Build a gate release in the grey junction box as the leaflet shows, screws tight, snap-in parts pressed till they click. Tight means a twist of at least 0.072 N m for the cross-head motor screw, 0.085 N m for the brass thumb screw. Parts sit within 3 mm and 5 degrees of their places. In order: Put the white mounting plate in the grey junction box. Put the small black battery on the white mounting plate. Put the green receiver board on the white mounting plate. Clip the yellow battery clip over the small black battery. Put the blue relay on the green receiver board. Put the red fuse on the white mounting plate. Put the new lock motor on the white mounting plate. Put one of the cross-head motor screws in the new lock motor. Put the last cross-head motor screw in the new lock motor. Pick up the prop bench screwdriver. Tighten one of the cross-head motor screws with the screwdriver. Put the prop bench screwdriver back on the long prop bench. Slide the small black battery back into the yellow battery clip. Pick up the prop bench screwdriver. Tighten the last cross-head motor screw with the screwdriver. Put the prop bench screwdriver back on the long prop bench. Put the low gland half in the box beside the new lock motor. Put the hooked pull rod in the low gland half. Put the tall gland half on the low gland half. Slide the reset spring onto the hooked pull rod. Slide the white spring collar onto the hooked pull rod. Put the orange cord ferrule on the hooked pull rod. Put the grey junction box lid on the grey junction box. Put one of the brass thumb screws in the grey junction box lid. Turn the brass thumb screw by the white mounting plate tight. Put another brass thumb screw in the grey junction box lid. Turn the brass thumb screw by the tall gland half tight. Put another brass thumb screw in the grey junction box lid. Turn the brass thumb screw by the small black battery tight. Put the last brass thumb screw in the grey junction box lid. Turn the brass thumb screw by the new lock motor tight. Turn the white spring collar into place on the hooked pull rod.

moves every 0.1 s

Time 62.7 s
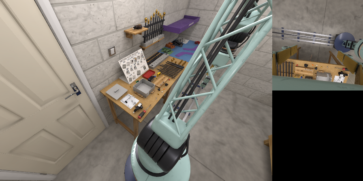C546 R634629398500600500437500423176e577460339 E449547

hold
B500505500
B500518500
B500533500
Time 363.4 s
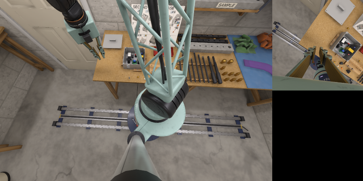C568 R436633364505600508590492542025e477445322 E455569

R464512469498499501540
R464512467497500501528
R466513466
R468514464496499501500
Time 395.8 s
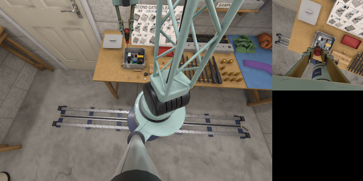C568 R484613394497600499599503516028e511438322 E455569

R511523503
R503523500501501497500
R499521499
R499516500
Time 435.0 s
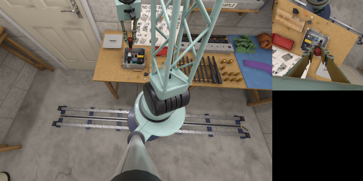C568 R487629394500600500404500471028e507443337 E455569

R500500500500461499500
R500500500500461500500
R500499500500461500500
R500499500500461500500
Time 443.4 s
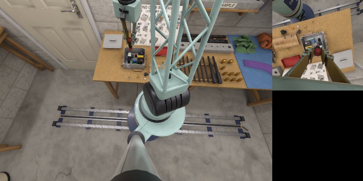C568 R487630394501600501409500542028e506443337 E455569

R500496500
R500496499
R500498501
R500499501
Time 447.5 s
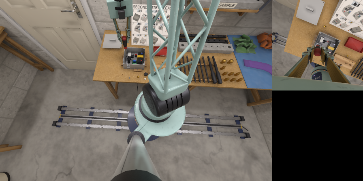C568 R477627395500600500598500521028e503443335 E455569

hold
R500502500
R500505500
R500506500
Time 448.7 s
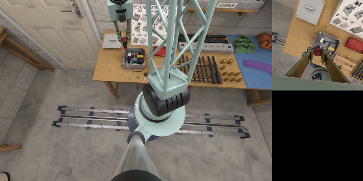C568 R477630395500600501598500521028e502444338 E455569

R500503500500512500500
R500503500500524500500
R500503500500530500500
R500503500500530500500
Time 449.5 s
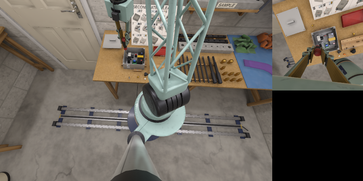C568 R477630395500600500589500454028e501444338 E455569

hold
R500503500500513500500
R500503500500526501500
R500503500500531501500
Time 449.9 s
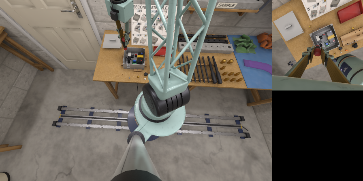C568 R477630395500600500578500437028e502444338 E455569

R500503500500531500500
R500503500500530500500
R500502500500528500500
R500502500501518500500
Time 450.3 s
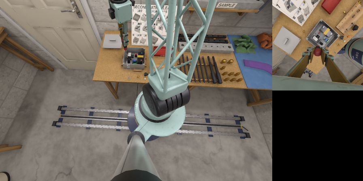C568 R477630395500600500543500410028e501444338 E455569

hold
hold
hold
R500502500500510500500
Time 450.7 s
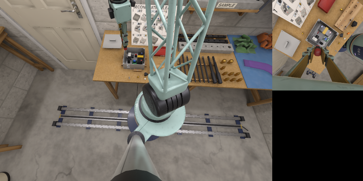C568 R477630395500600500538500408028e501444338 E455569

R500502500500520500500
R500502500500524500500
R500502500500522501500
R500502500500514500500
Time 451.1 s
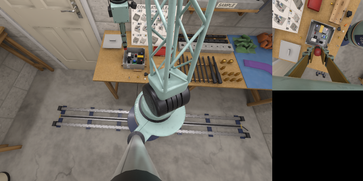C568 R477630395500600500509500400028e501444338 E455569

R500502500500506500500
hold
hold
R501502500500495500500
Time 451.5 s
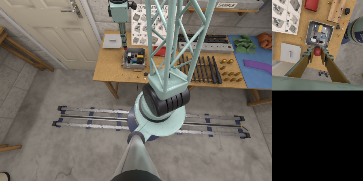C568 R477630395500600500505500400028e501444338 E455569

R501501500500489500500
R500500500500491500500
R500498500
R500496500
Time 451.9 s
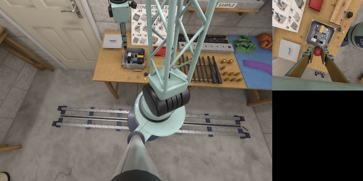C568 R477630395500600500516500401028e502444338 E455569

R500495500
hold
hold
hold
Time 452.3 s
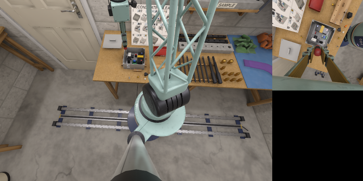C568 R477628395500600500516500401028e502444337 E455569

R500493500
R499487500500500499500
R496486496500501493500
R491489494500501487500
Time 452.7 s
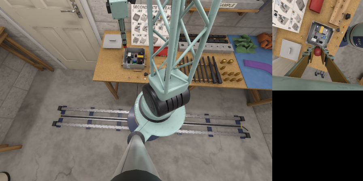C568 R476624394504600500515500401028e502442333 E455569

R487491492500501484500
R483494490501502483500
R480496488501502483500
R477498486501502483500
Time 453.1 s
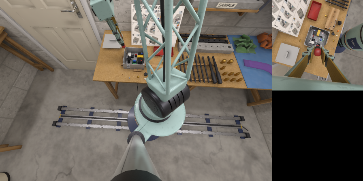C568 R470621390528596502512498401028e488445332 E455569

R475500484500502484500
R473502482500502484500
R469504480500502483500
R465508478499503482500
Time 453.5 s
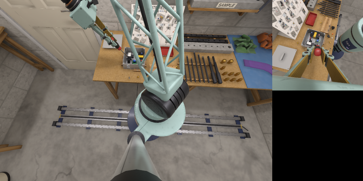C568 R458621382551586503509498400028e467453335 E455569

R463511477499503481500
R464515477500503481500
R465517477500502482500
R467520479500502484500
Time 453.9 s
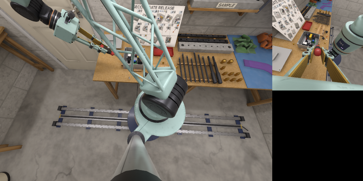C568 R442626372573568501505497400028e437470337 E455569

R470522480500503485500
R472525481500503485500
R474528482500502485500
R476529484500502486500
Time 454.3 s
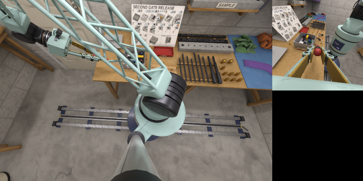C568 R430635365585552499501497400028e411493338 E455569

R478531485500502487500
R481534487500502487500
R483536488500502487500
R485538490500502487500
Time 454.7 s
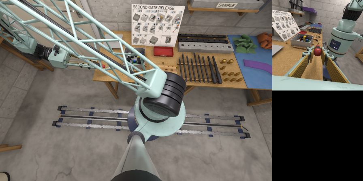C568 R420650359595532497497498400028e393520339 E455569

R487539491501502488500
R490542492500501488500
R492543493500501488500
R495539495500501491500
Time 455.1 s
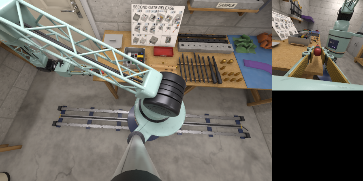C568 R414667355599513495495499400028e380550340 E455569

R498529498500501494500
R500520499
R500516499500500500500
R501514499500500500500
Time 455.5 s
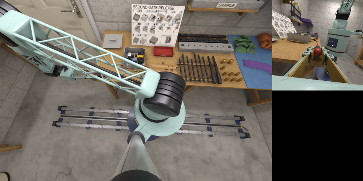C568 R414677355600507494494500400028e377564341 E455569

R501512500
R500508500
hold
R500501500
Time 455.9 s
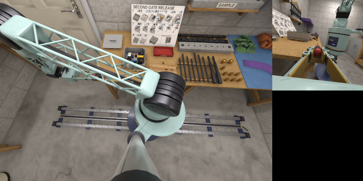C568 R414681354600507494494500400028e376568341 E455569

hold
R500500500500500500523
hold
hold
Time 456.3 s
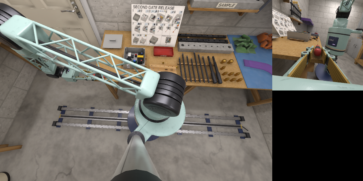C568 R414681354600507494494500400035e376568341 E455569

hold
hold
hold
hold
R500495500e500494500
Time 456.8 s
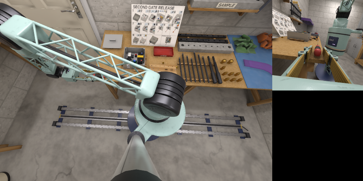C568 R414681354600507494494500400052e376568341 E455569

R500487500e500486500
R500479500e500478500
R500475500e501474500
R500473500e501472500
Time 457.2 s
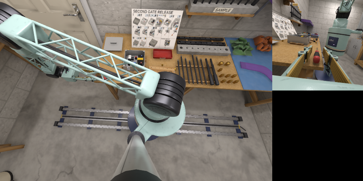C568 R414680354600507494494500400052e376568341 E455569

R500476500e501475500
R500480500e500480501
R500487500e499487501
hold
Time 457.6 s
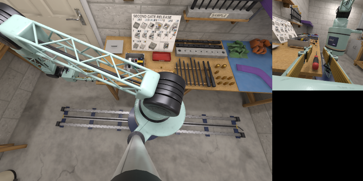C568 R414681354600507494494500400052e376568341 E455569

hold
hold
hold
R500499500
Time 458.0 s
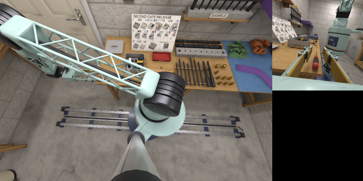C568 R414681354600507494494500400052e376568342 E455569

R500497500
R500491500
R500483500
R500473500
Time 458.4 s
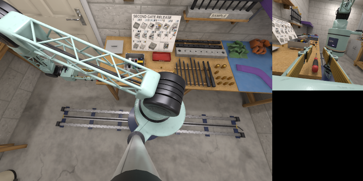C568 R414676354600507494494500400052e377565341 E455569

R500464500500500500490
R500458500
R499457500
R499463500
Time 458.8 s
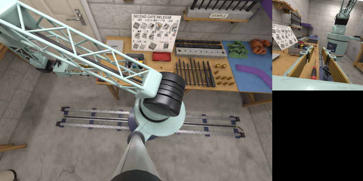C568 R414658354599508494494500400042e380548340 E455569

R500474500
R500493501
R500507501
R499508500
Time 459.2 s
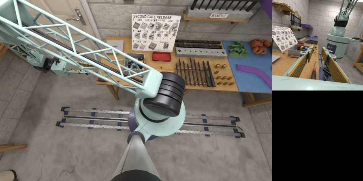C568 R414656354600508494494500400042e382544339 E455569

R500503500
hold
hold
hold
B503502500
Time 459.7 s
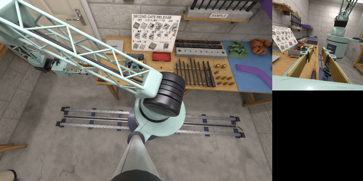C568 R414656355600507494494500400042e381546340 E455569

B506506500
B510510500
B515512500
B518516500
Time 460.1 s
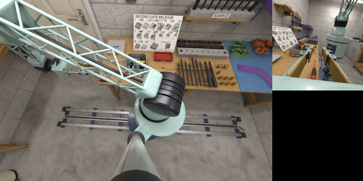C568 R414656355600507494494500400042e380546340 E455569

B521520500
B526522501
B529525500
B532529500
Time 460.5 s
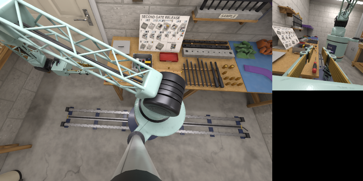C568 R414656355600507494494500400042e381546339 E455569

B535532500
B538534500
B541536500
B544539500
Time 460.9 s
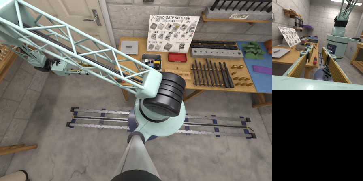C568 R414656354600507494494500400042e381546339 E455569

B546541500
B548542501
B550544501
B551546500
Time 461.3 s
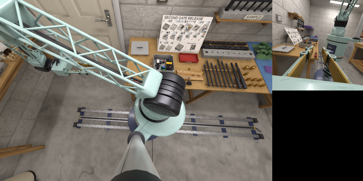C568 R414656355600507494494500400042e377546340 E455569

B553547500
R500500500 B554548500
B555549500
B555548500
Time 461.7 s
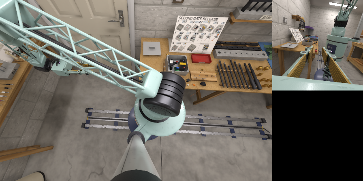C568 R414656355600507494494500400042e377546340 E455569

B555549500
B555549500
B556549501
B554548501
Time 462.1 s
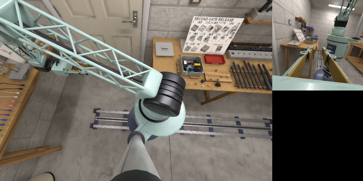C568 R414656354600507494494500400042e377546340 E455569

B553547500
B552546500
B551545500
B550544500
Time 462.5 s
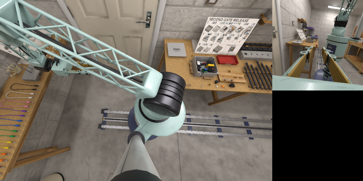C568 R414656355600507494494500400042e378546340 E455569

B548542500
B545540500
B542537501
B540535500
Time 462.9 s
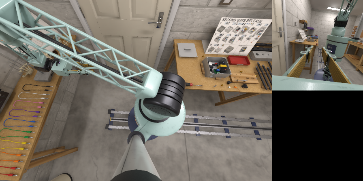C568 R414656355600507494494500400042e381546340 E455569

B537533500
B534530500
B531527501
B527524500
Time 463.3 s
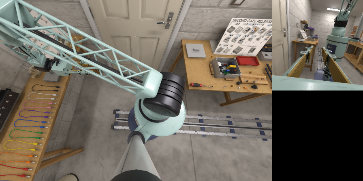C568 R414656354600507494494500400042e381546339 E455569

B524521500
B520518500
B516515500
B513511500
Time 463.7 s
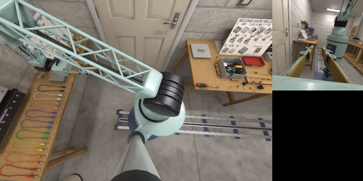C568 R414656355600507494494500400042e380546340 E455569

B509507500
B505504500
hold
hold
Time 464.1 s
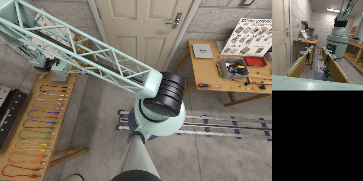C568 R414656354600507494494500400042e381546339 E455569

hold
hold
hold
R506500502502502506500
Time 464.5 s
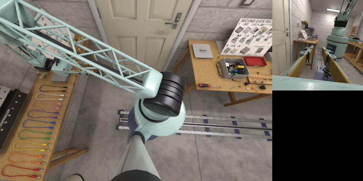C568 R414656354599508494494500400042e381546340 E455569

R513501505504505512500
R521500509506509518500
R523501512508512522500
R525500516510514524500
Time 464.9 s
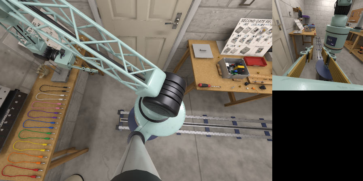C568 R422657358594530485482506402042e392527347 E455569

R524500519512516525500
R522500523513518524500
R522499525513519522500
R521499527513520520500
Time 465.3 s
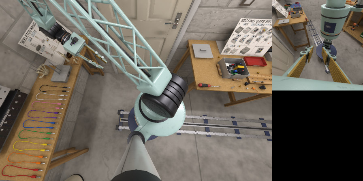C568 R433657369571564471451514414042e416502359 E455569

R522499529514520519500
R524499532515521517500
R526499534515522516500
R529499536515522514500
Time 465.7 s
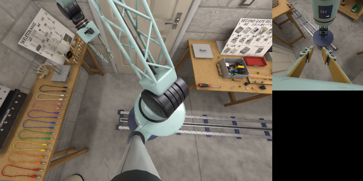C568 R444658383542585468423515439042e443484368 E455569

R533499536515522512500
R536499537515523510500
R539500537514523509500
R542500534513522507500
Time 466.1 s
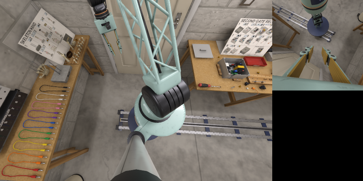C568 R461658399518595475404511473042e469473374 E455569

R543499532513521505500
R545497529512520504500
R547494526511520503500
R549493524510519502500
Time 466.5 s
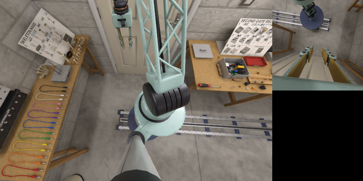C568 R481656412504599487400505506042e491466375 E455569

R549492520509519501500
R550492518507519500500
R551493515506518499500
R553494512505518498500
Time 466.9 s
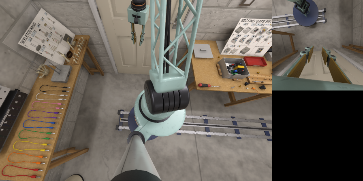C568 R503653419499600496406500535042e510461374 E455569

R553495509504517498500
R554497506503517498500
R554499504502517498500
R554500500501516497500
